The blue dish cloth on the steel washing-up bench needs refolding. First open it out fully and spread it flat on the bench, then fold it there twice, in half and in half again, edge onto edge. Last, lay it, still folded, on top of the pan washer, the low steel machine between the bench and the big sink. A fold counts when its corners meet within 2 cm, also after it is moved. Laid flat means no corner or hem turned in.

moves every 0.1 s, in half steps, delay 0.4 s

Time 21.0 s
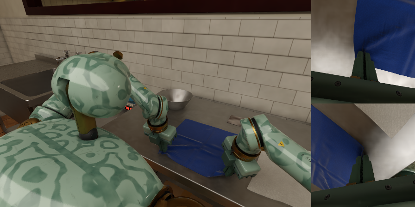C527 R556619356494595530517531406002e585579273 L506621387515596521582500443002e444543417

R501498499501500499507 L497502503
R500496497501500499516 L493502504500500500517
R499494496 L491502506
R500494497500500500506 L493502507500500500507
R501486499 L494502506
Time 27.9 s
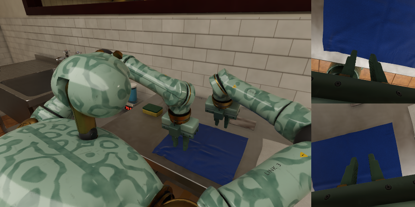C527 R564603404523592532582500442024e578561320 L521608375509599513582500443027e456540405

R500536514 L506534494
R500532503 L500534497
R499516499 L499520499
hold
R500508500
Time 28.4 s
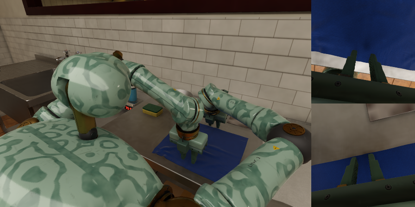C527 R565617422530585542581500442024e575570332 L527617369512598517582500442027e463543400

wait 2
R501506499
R501504499499500501490 L500504500499500501490
R501504501499500501490 L500504500499500501490
R501504501499500499495 L501504501500500500490
R501504501 L501504504
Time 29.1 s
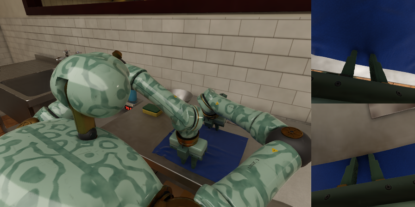C527 R565620423531585543582500442024e575572332 L527621369512598517582500442027e465545400

R503504503500500500495 L501504504500500500495
L501504504500500500495
L501504504
R503504503
R503500503 L500500503
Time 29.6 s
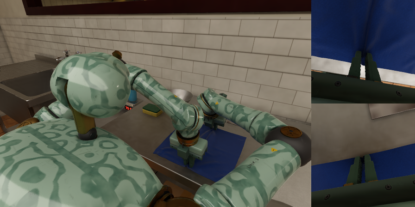C527 R565620423531585543582500442003e575572332 L527621369512598517582500442004e465546400

R501490501 L500486503
R501474499 L501470501
R500458497 L501454499
R504446496 L503440494
R514430492503500497500e502474487 L516424490
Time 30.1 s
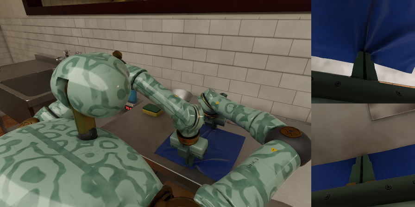C527 R566620424531585543582500442003e575572332 L528621370512598516582500442003e465546400

R526414486506500494500 L527414485
R530406482507498496500 L531408481501498501500e512486463
R530404482507498496500 L533406479e519500465
R529408483507500496500 L534410481e523504461
R530416485507500496500 L531416484e525502454
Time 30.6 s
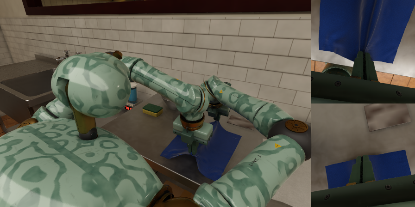C527 R568605422532584544582500442003e574566331 L530605369512598516582500442003e463540397

R517446489504500496500 L517448489e513504473
Le504502493
L500500503499498499500
hold
hold
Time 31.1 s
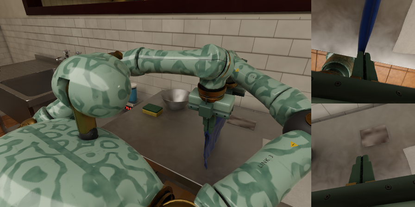C527 R576581418534579550582501443003e575556323 L539581364511598517582500443003e468538386

hold
hold
hold
hold
R476522515 L477522514
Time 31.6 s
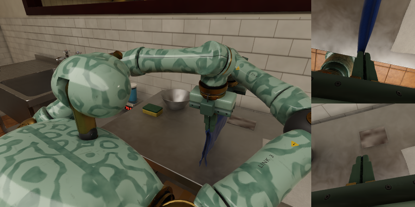C527 R576580418535579550582500443003e575555322 L539580364512598516583500444003e468539385

R454546530 L454548530
R444558537499500501500 L444558540
R446558536497500503500 L446558536
R449558533496500504500 L449556530
R449558530496500504500 L447558532
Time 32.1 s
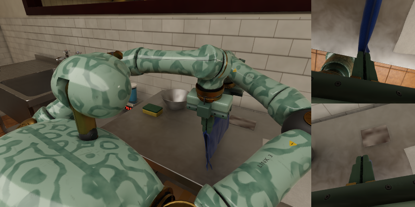C527 R573584420535579550582500443003e574555324 L536584366512598517583500444003e467539388

R447560532494498503500 L447560534
R449558533494498503500 L450558535e469532552
R449558533494500506500 L450558532e471534548
R450558532496500504500 L450558532e467534546
R456548526497500503500 L456552529
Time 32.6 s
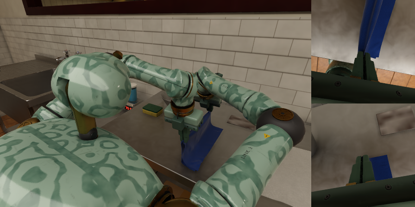C527 R559601430533582547582500443003e569561336 L522601376512598517583499443003e457543407

R463536522 L461544523
R464524523 L464532521
R466516522 L467520521
R479508512 L480510514
hold
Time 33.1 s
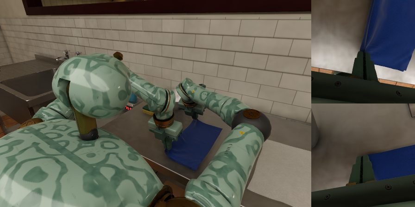C527 R546616439530585543582500443003e560569349 L509616385512598517583499444003e447551420

hold
hold
R497498500500500500512 L497498500501500501511
L496498501
R496498501500500500514 L496500501500500500515
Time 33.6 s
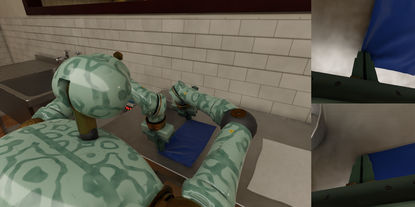C527 R540619442530585543582500443003e555571354 L503621389512598517583499444003e442554425

R494500503 L494500503
R494496503 L494494503
R494474503 L494474503
R494452500500500500504 L493454504500502500505
R505446482498508507500 L494448511499510499500
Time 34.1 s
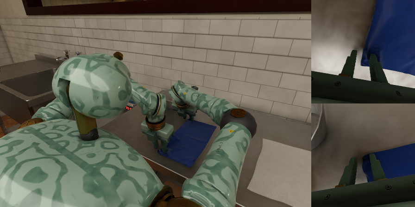C527 R540619443530585543582500443029e554571354 L503621389511598517583500444028e442554425

R518454458495516518505 L497454517500518497505
R535466436494524525500 L500464520500528497500
R544478419492528530504e562496443 L503474517497534497504e474526519
R547482413491530534500e565506437 L503478520497536497500e481530524
R548482412491532534505 L504480521499536496504e481530518
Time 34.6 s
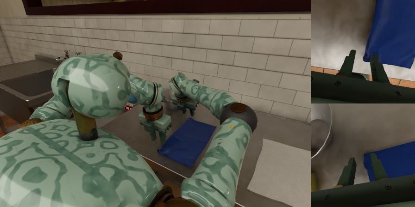C527 R540610441528587541580503440038e554567353 L501611391513598516579499439038e437550425

R550482410490532532500 L504482521499536496500
R545482412490532532504 L505482520499534496505
R537486414490534535500 L510484521499538496500
R527490421490538535500 L512488524500542494500
R511494448488546534500 L519490529502548490500
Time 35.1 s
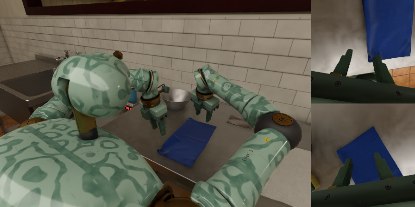C527 R552604418511595530557519420047e570565337 L502605397520598508555496417046e430556430

R493500473487552532500 L528494532502554487500
R485504484487554529500 L533500534502558487500
R482504487487554529500 L536502532504558487500e521558505
R479504487487554529500 L539502529504556487500
R475504488487554529500 L539504529503556486500
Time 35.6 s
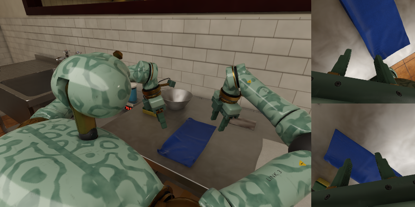C527 R559601400489597522516523404051e580568321 L506601404528596498516493402051e427565434

R476504490490554530500 L538504530503558486500
R478504491490552527500 L536504529503554486500
R487502493494532517500 L524502516502534490500
hold
R497498497499500501500
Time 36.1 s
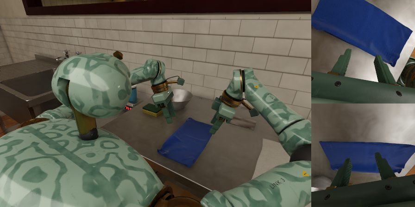C527 R553602397472594521461508408051e582574319 L516602414533593483462496408051e432580434

hold
R499500501500500500500
hold
R499498499
hold
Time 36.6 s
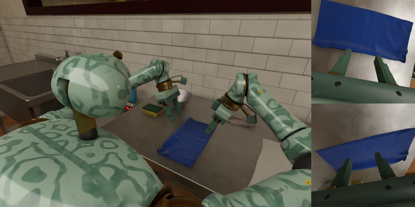C527 R551603395466591523443499418051e583578317 L520603417534591476443499418051e437585433

hold
L499496499
hold
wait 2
R476532504503500503500 L509532483499500499500
R455564511504498504500 L517564469499498496500
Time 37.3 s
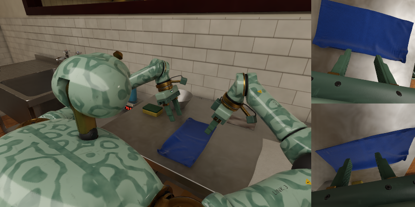C527 R551603396466591523443499418051e583578317 L520603417534591476443500418051e437584433

R460566511 L515568472499498496500
R476550504501500501500 L507552485497500497500
R489540500501500501500e499534499 L502540490
R497534500 L499532496
R499520499 L500520500
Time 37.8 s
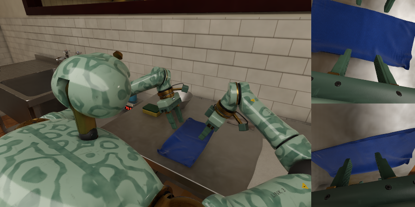C527 R545612397464590524444500417051e583584318 L522612413535590476444500417051e437590433

Le501512499
hold
hold
hold
L499502499500500500497
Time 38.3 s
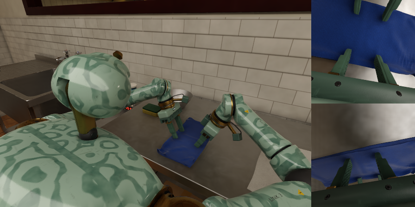C527 R543620398464590525444500417051e583591318 L523621411536590475444499417051e437598432

L500506500500500500490
hold
L500504500500500500509
hold
hold
hold
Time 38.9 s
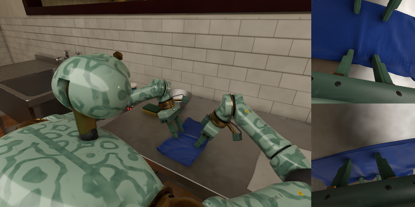C527 R543620398464590525444500417051e583591318 L523621411536590475444500417041e437600432

hold
hold
R500504500499500501490 L500504500500500500490
hold
R501504499499500499497 L497504500
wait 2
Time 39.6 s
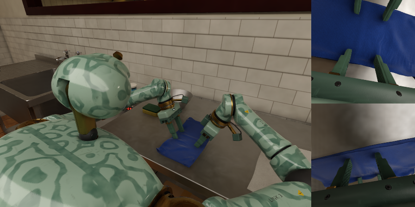C527 R543620398464590525444500417050e583591318 L523621411537590475444500417049e437600432

R501504499499500501490 L500504500500500503490
L499504501500500503490
L499504501500500500497
hold
hold
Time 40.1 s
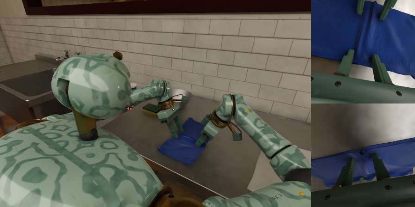C527 R543620398463590524444500417029e583591318 L523621411537590475444500417030e436600432

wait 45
R501504499499500499490 L499504501501498501490
R501504499499500499490
R503504497500500500494
L499504501499500501497
hold
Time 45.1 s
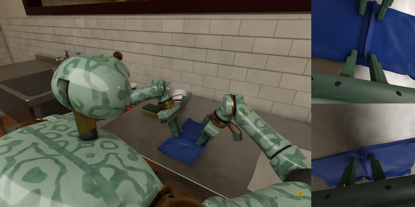C527 R543620398463590524444499417028e583591318 L523621411537589475444500417027e436600432

hold
R501504499499500499492 L499504501501500501493
L497504503
R503504497
hold
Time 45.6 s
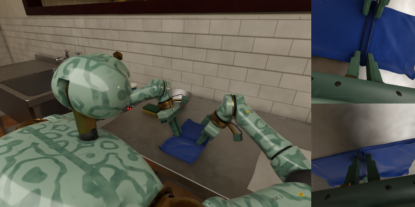C527 R543620398463589525444500417016e583591317 L523621411537589475444500417014e436600432

R503500497 L497500503
R503490497 L497488503
R503476497 L497472503
R500460497 L494456500
R497448491 L492444494
R488430479 L483428483
R479414464499502499500 L474414467
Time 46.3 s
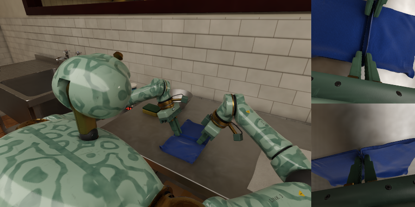C527 R543619397463590525444499417007e583591317 L523620412537590475444500417008e436599432

R475408457 L468410458
R472410454 L467412457500502503500
R474412456 L468414458
R475418457 L468418461e496438493
R483448471 L478448477
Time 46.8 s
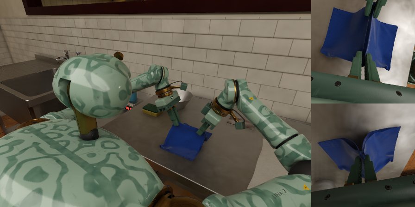C527 R540603393463590525444500417007e583582317 L520603408537590475444500417008e436586433

R495480489 L492482491
hold
hold
hold
hold
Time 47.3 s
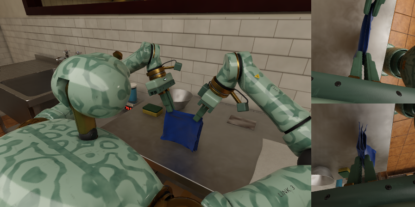C527 R533583383464590525443500418007e583571315 L513583397537590475444500417006e435571433

hold
R517526523 L515524527
R535552547 L532552550
R543564559 L540566559500500500500
R540566556 L540566559
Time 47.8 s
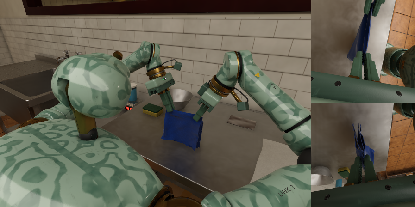C527 R534583383463590525443500417007e583571315 L513583397536590475444500417006e435570432

R537564553 L537562556501500499500
R539566552 L536564554
R540570553 L536568557
R539566554 L537566556
R536558549501502499500 L533560551
